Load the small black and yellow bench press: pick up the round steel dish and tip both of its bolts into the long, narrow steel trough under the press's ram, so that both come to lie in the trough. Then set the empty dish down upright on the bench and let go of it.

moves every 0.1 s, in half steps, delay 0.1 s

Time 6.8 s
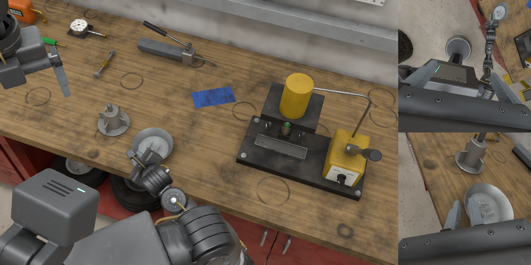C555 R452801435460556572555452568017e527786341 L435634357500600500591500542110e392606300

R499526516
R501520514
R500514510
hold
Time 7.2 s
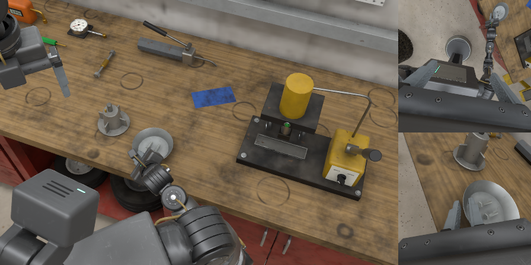C555 R452806439460556572555452568017e526786343 L435634356500600500591500542110e392606300

hold
R500500500
R500500500500500500482
hold
hold
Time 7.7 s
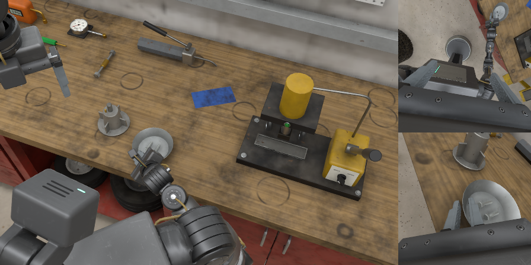C555 R452807439460556572555452568013e526786343 L435634356500600500591500542110e392606300

hold
hold
hold
R500492500
R500476500
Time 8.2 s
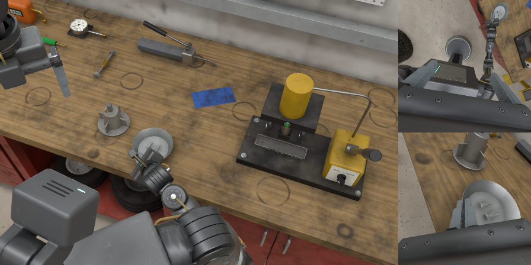C555 R452807439460557572555452568004e526786343 L435634356500600500591500542110e392606300

R500462500
R500458500
R500468500
R500482500
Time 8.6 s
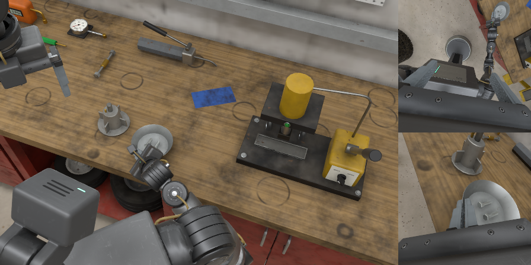C555 R452801439460557572555452568004e526786344 L435634357500600500591500542110e392606300

hold
hold
R518486498501502504500
R536472496500502510500
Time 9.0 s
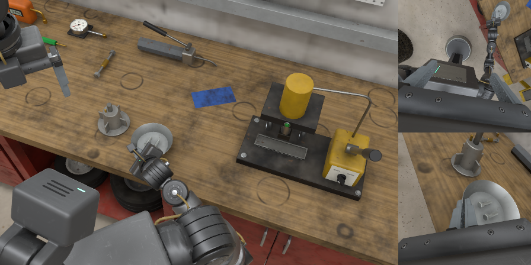C555 R452799439460557572555452568004e526786345 L435634357500600500591500542110e392606300

R565458497498502519500
R583452497495502524500
R599450495493502526500
R603452495493502526500
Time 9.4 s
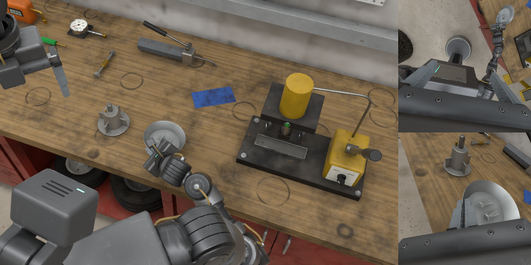C555 R465791438454553571562462569004e538783345 L435634357500600500591500542110e392606300

R607458494495504526500
R607462494495504526500
R607464494495502526500
R609468493495502526500
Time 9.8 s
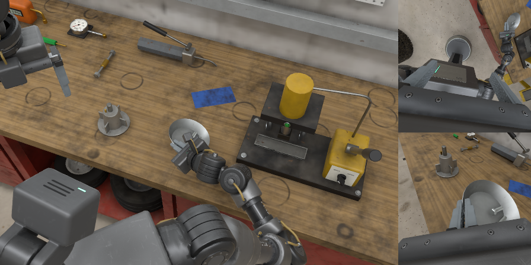C555 R487783437446547570569478569004e560772342 L435634357500600500591500542110e392606300

R609474495495504526500
R611476495495504526500
R611478495497504525500
R611480495496504528500
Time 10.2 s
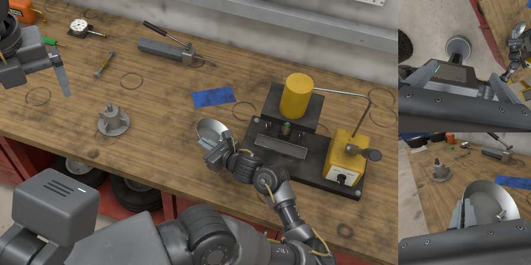C555 R509778436439539569573494568004e575761333 L435634357500600500591500542110e392606300

R607482496496504528500
R600482497496504528500
R579486498497504523500
R555488499497502517500
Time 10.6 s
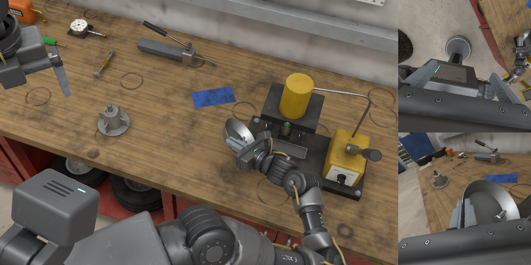C555 R530775435434530569574511566004e581754325 L435634357500600500591500542110e392606300

R526494499500500508500
hold
hold
hold
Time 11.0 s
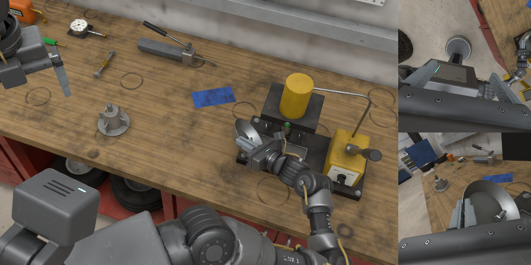C555 R535774435433527569574516566004e582753324 L435634357500600500591500542110e392606300

hold
hold
R506496501501502506500
R515494501500502510500
R523494503497500515500
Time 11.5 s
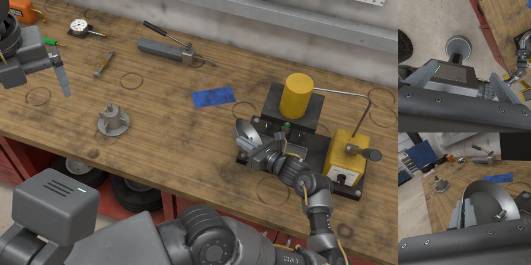C555 R536774435432525569574518565004e582753324 L435634357500600500591500542110e392606300

R529496504498500519500
R536496507497500523500
R538498506497502523500
R536494507497502523500
